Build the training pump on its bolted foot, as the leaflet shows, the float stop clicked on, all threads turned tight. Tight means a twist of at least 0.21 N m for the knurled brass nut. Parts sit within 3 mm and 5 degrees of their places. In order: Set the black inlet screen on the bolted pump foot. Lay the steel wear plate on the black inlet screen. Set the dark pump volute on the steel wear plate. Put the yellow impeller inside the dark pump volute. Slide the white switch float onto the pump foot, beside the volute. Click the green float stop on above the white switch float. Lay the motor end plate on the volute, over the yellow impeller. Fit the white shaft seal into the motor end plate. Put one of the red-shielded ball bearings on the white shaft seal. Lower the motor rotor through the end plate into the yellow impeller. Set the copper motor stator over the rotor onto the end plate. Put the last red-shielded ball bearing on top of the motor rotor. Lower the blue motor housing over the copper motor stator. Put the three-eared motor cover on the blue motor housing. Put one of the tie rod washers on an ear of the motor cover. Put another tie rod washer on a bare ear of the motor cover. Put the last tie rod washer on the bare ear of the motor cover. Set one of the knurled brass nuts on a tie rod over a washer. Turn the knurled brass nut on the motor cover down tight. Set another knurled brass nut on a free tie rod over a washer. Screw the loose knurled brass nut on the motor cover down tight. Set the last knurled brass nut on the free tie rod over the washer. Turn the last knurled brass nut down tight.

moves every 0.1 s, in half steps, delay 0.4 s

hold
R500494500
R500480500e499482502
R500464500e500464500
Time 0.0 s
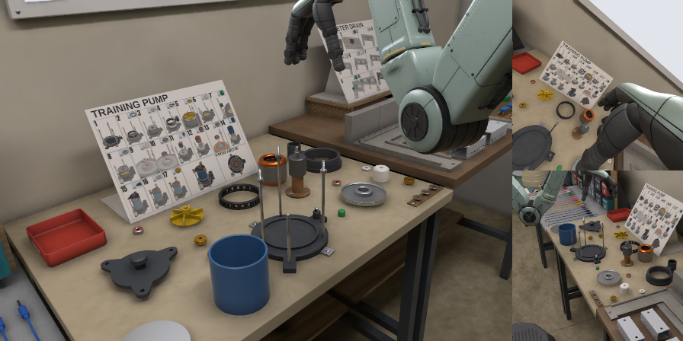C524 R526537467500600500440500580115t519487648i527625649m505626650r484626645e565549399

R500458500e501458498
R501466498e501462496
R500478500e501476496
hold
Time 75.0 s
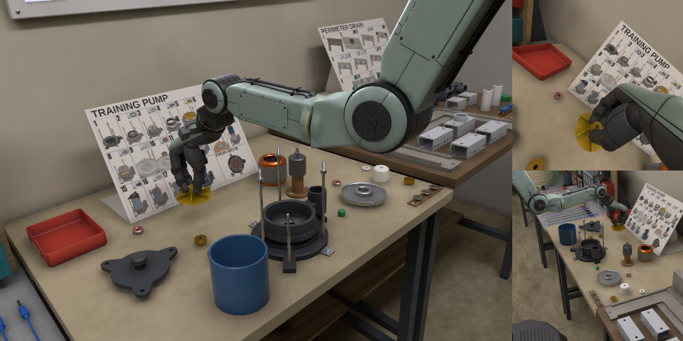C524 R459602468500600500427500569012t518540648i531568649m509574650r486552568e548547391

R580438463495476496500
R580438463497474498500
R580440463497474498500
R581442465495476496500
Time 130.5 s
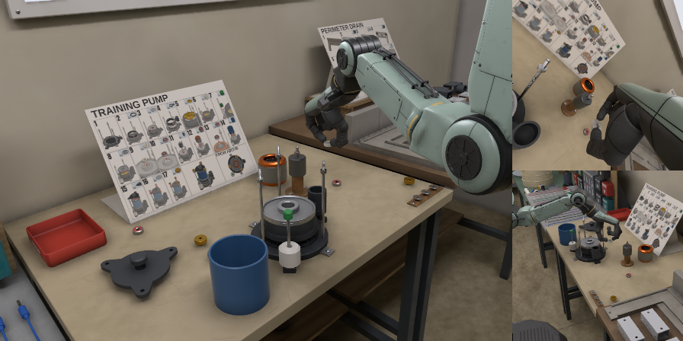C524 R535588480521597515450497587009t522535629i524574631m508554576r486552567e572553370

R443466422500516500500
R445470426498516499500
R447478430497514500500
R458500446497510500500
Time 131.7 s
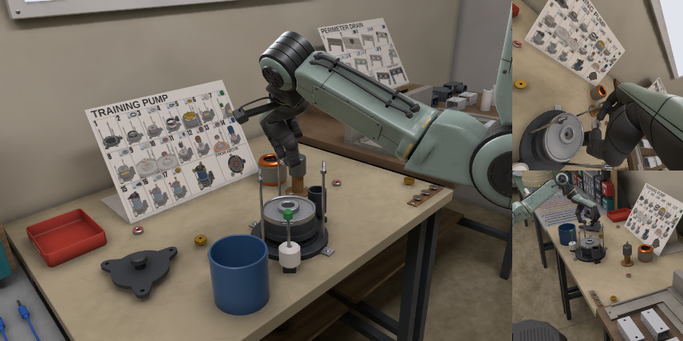C524 R510588447524597510472497596009t522535629i524574631m508554576r486552567e576553365

R500536500
R500520500
R500510500t500504498i501494498m500500499
R500504500t501502498i501496498m500500501r500500501
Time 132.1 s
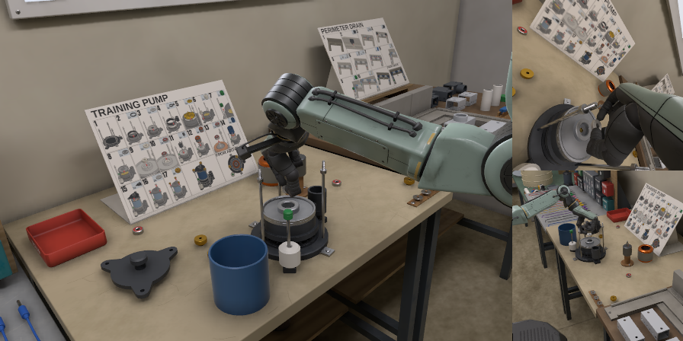C524 R510602447524597509472498596009t522535629i524574631m508554576r486552567e578553363

R500504500m500500502r500499502
Rt500502499m500499503r500499503
Rm500499503
Rr500499502
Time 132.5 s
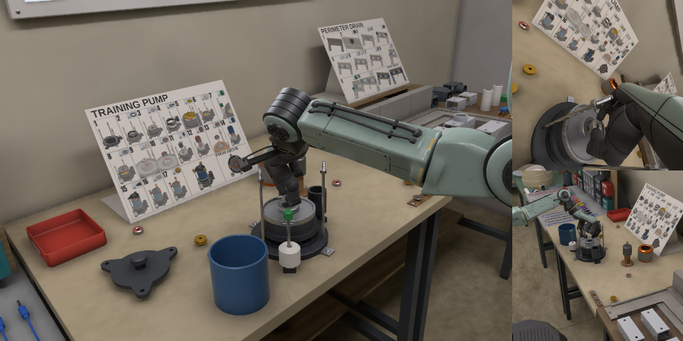C524 R510605447524597510472497596009t522535629i524574631m508554576r486552568e578553363

hold
hold
R500504497501500498500
R501510496
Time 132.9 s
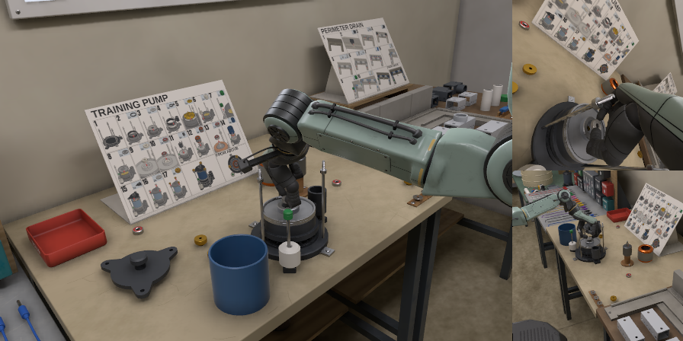C524 R510606447524597510472497596009t523535629i524574631m508553580r486551571e579553363

R500514497501500498500
R500512500
R500506500
hold
hold
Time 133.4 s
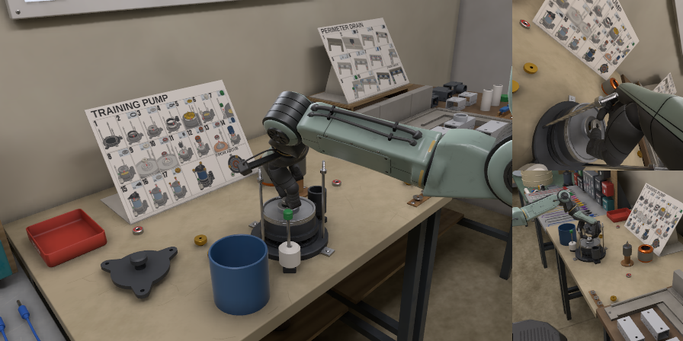C524 R510607446525596510472497596009t523535629i524574631m508553580r486550571e579553363

Rt500501499i500498499
Rt500501500i500499500
Rt500499500i500501500
hold
Rt500498500i500502500
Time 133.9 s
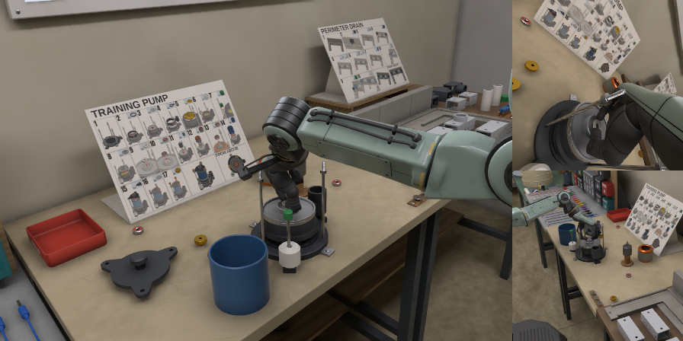C524 R510608446525596511472497596009t522535629i524574631m508553580r486550571e579553363

Rt500498500
Rt500495500i499505500
Ri499508500m500500504r500499503
Rt500498500i499508500m500500506r500499506
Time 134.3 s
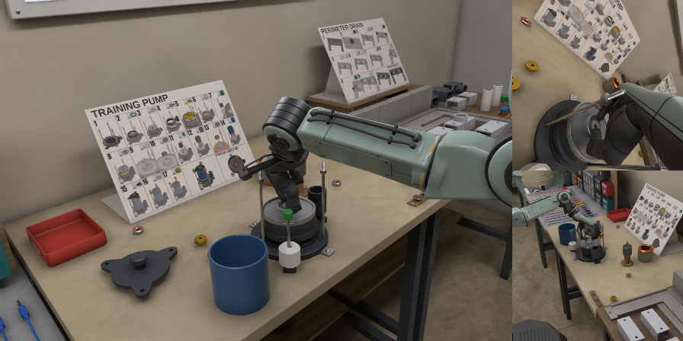C524 R510608446525596511472497596010t522535629i524574631m508553580r486550571e579553363

Ri500503500m500500507r500499506
R500496500i500499500m500500505r500499504
R500480500m500500503r500500503
R500462500t500501500
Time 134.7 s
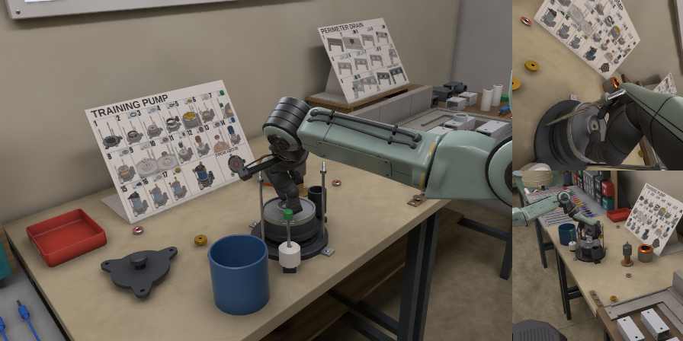C524 R510608446525596511472497596018t522530629i523581631m508552582r487549573e579553363

R500442500t500502500m500500501r500500501
R500428500
R500424500
R500424500t500498500i500502500
